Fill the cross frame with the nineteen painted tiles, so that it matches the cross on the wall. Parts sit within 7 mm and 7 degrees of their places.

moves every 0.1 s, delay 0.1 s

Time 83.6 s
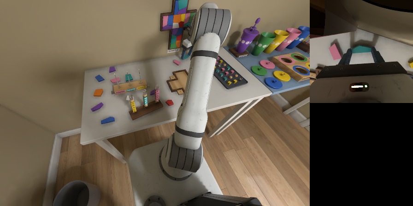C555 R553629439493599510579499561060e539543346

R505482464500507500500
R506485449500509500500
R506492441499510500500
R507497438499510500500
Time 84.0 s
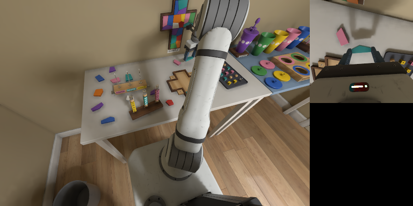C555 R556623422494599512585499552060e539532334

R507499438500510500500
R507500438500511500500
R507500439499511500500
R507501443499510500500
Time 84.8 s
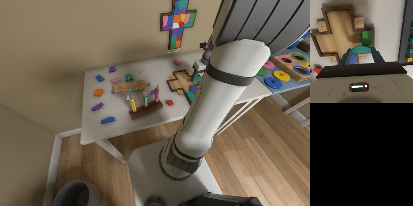C555 R561624377497599513596499528060e533515297

hold
hold
R500502501
R501503500
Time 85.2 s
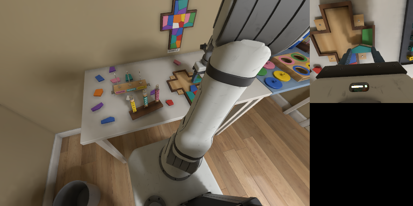C555 R561625376497599512596499527060e533515297

R501504500
R500504500
R500505500
R500505500
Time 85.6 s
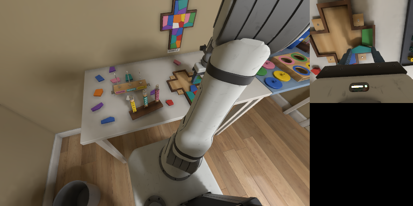C555 R561627376497599512596499527060e534515298

R502504500
R504502500
R505500500
R504499500
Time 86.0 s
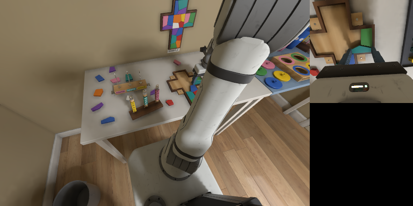C555 R563628376497599512596500527060e534516299

R502500500
hold
hold
R501500499500500500510
R501500499500500500507
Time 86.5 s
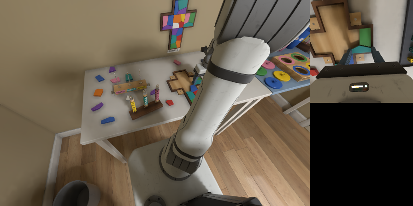C555 R563628376497599512596499527060e535516299

hold
R500500500
R499499501
R499494501
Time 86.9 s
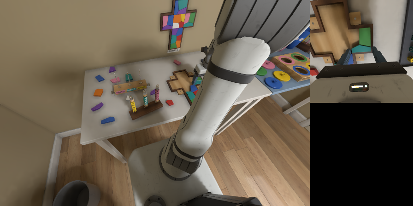C555 R563628376497599512596500527067e535516299

R495490501500500500489
R479487504499499500500
R460488508499498500500
R447492511499498499500
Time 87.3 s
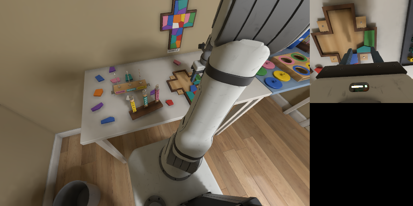C555 R557624377497599512596500528056e533515297

R440496512498498500500
R438499513498497500500
R438500514499497500500
R437500514499497500500
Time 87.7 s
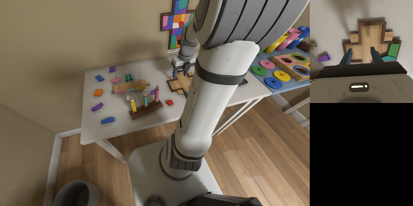C555 R531622383498600509595499532056e527515297

R437500513498498500500
R437501513498498500500
R437500514499497501500
R437500514499497501500
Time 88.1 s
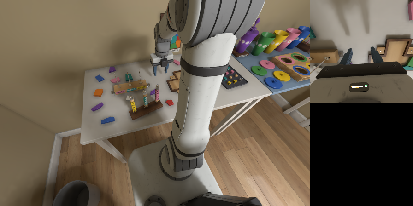C555 R504622388499600507594499535056e520516304

R437501513498498500500
R437501513498498500500
R437500514498497500500
R438500514
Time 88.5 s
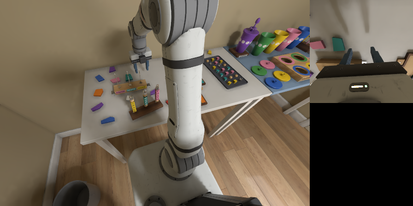C555 R476622394499600505592499539056e510521313

R437501514499498500500
R438500514499497500500
R439501514498497500500
R443502512
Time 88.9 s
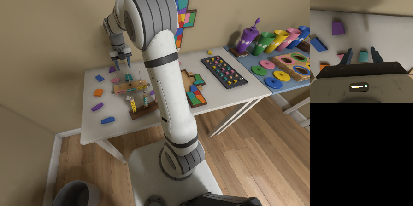C555 R449622400500600502591499542056e497529323

R450504511499498501500
R468506507
R485508504
hold
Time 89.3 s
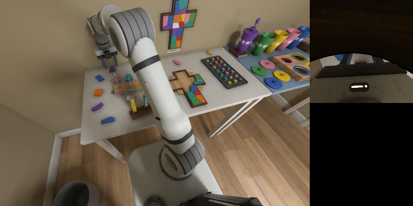C555 R431625404500600501590500544056e485539331

R499501500500500500500
hold
hold
R501507500
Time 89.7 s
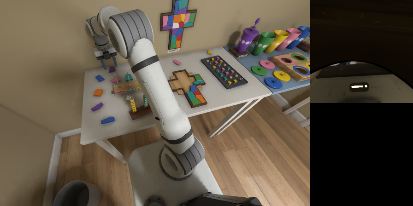C555 R430625404500600501590500544056e484540332

R501513499
R500514500
R500509500
R500504500
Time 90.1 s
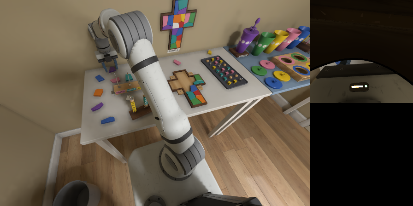C555 R430630404500600501590500544056e483541332

R500501500
R500500500500499500480
hold
hold
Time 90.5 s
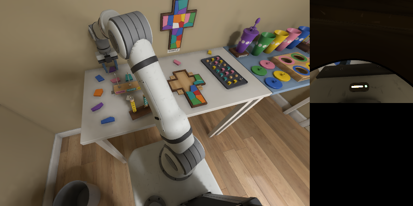C555 R430631404500600501589500545056e483541333

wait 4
R500499500500500500494
hold
hold
hold
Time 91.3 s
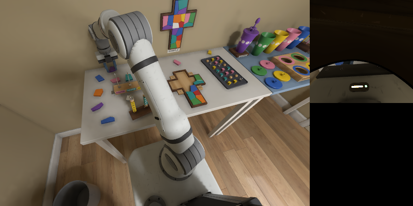C555 R430631404500600501589500545041e483541333

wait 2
R501495499500502500500
R504489499500505500500
R516484497500515500500
R530484494500526500500
R542487492500534500500
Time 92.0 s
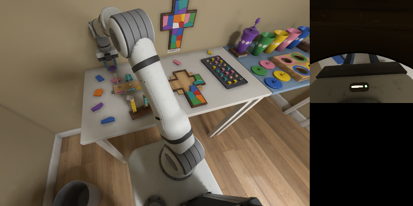C555 R433627403500600501594500535041e485539331

R548492492500538500500
R550496491500540500500
R550498491500541500500
R550499490499540499500
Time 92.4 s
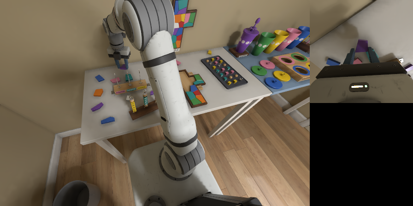C555 R453623400499600501598501480041e497529324

R550500490499540499500
R550500489500541500500
R550499488500541500500
R549499486500540500500
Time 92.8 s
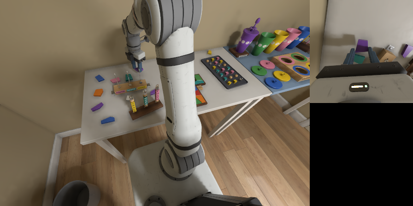C555 R475623396499600501568501427041e508523317

R548500485500540499500
R548500484500541499500
R548500484499541500500
R548499482499540500500
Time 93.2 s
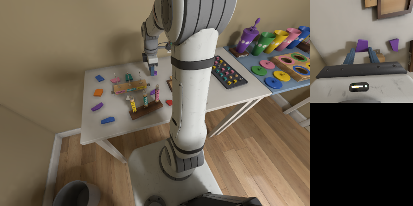C555 R497623389500600501513501401041e516519309

R548499481500540499500
R547500480500540499500
R546500480500540499500
R546500480499541499500
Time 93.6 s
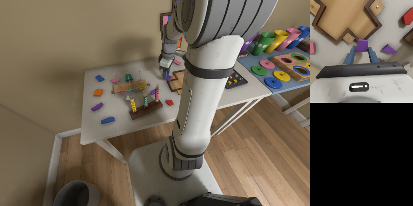C555 R518623381500600501454501411041e523516301

R546500479499540500500
R543501481500537500500
R537503483500532499500
R525505489500521499500
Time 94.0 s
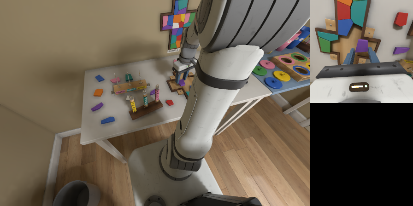C555 R537623372499600501412500453041e527514294

R513506495500510499500
R505504498
R501501499500501500500
hold
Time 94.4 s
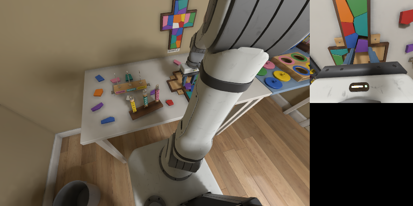C555 R545625369501600501404501472041e528514293

hold
R500503501
R500506501
R500507500
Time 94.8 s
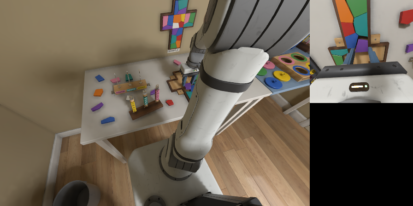C555 R545625369500600501404501473041e528514293

R500506499
R501504498
R501502496
R502501494
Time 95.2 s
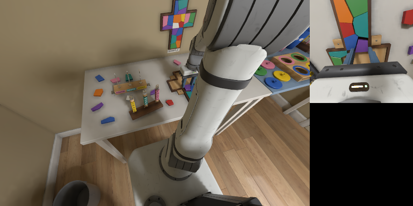C555 R545628369500600501404501473041e529514294

R502500494
hold
hold
hold
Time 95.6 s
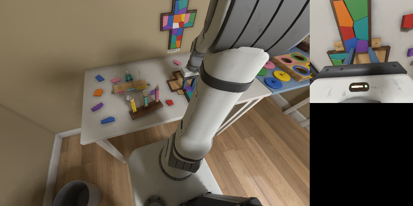C555 R545628367500600501404500473041e529514293

R501500499499500500510
R501500499499500500507
hold
R500500500
R500497501
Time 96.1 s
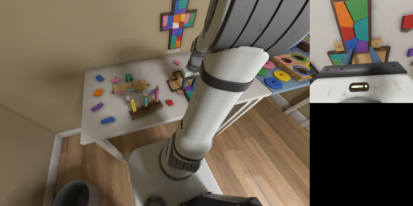C555 R546628367500600500404500473048e529514293

R500493501500499500500
R499490506500492500517
R497489516500480500500
R496491526500470500500
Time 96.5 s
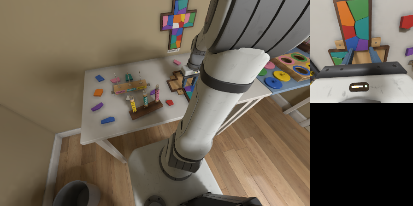C555 R545626368500600501405500468051e528514293

R496493531500463500500
R496496533500460500500
R495498535501459500500
R495499535501458500500
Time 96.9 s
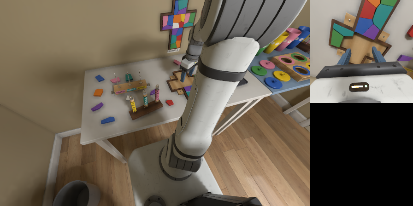C555 R544623380500600500434500425065e529516302

R495499535501457500500
R495500535500457500500
R495500535500458500500
R495500535501458500500
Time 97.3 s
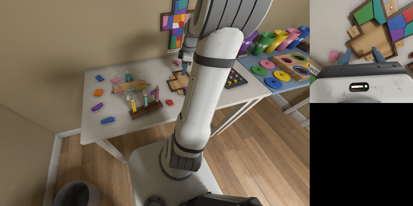C555 R541622396500600500492500400065e530520314

R495500535501458500500
R495500535500458500500
R496501534500459500500
R496502532501461500500
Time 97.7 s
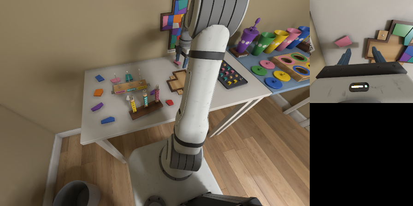C555 R539623411500600500553500415065e530526326

R496503529501464500500
R496504522500473500500
R498506513500484500500
R499505506500493500500
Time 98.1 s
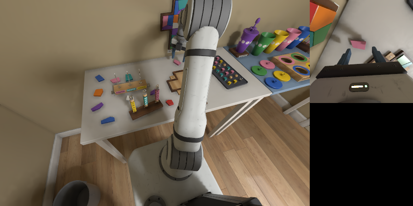C555 R537624424500600500588500453065e530533336

R500503502
hold
hold
hold
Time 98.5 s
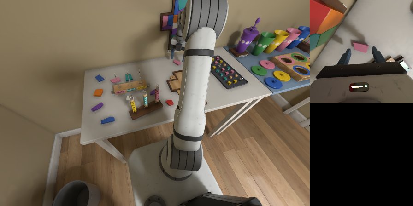C555 R537626425500600500591500458065e530534338

R501504500501496500500
R501509501501493500500
R501511501500495500500
R500510501
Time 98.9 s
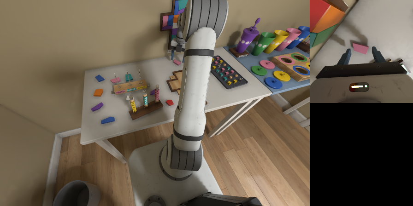C555 R537628426500600501593500464065e530534338

R500507500
R500503500
R500501500
R500500500500500500479
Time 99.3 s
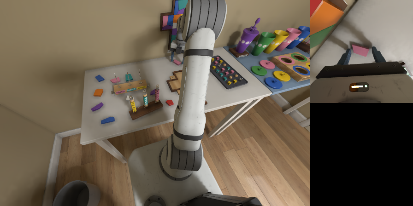C555 R537631426500600501594500465065e530535339

hold
hold
hold
hold
hold
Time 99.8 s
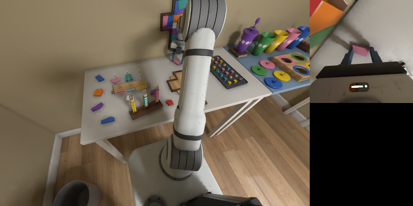C555 R537631426500600501594500465050e530535339

hold
R500500500500500500493
hold
hold
R500500500500500500504
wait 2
R500495499500499500500
R501490498500496500500
R503486493500485500500
R505487487500473500500
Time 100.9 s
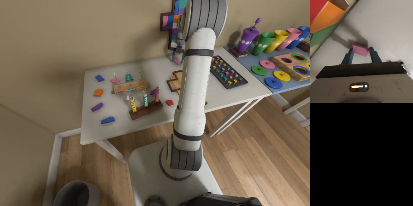C555 R537629425500600501594500467049e530535339

R507489481500464500500
R509492477500460500500
R510495475500457500500
R510496474500456500500
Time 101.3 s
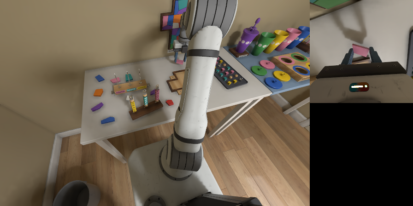C555 R540624418500600501599500516049e531529331

R510497474500455499500
R511499474500455499500
R511500474500455500500
R510499473500455500500
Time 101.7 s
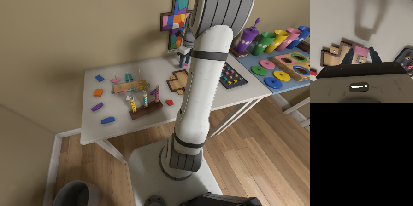C555 R545623406500600501567499575049e532524322

R510499473500455499500
R510500474500455499500
R510501475499456500500
R510501475499457500500
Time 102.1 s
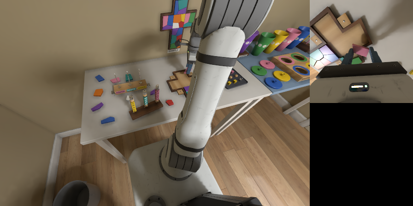C555 R550623395500600501505499600049e532520314

R509501478500461500500
R507503481500467500500
R505504487500477500500
R503505493500487500500
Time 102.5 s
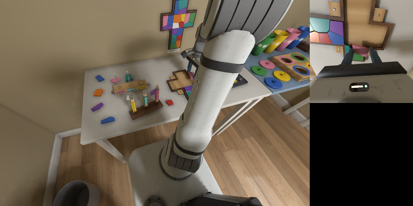C555 R553624385500600501449499586049e533518307

R502503497
R501501499500499499500
hold
R499500500500500500500
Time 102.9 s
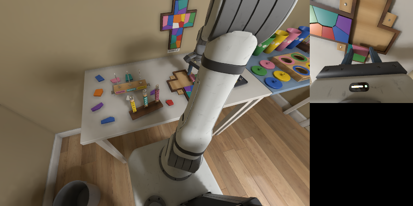C555 R554625383500600501439500580049e533517306

hold
R500503500
R500505500
R500507500
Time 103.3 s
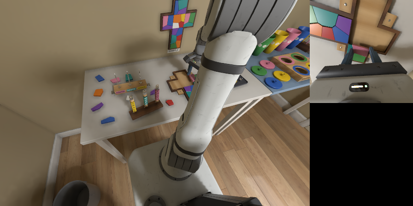C555 R554626383501600501439500580049e533518306

R500506500
R502504501
R504502501500499500500
R505500501
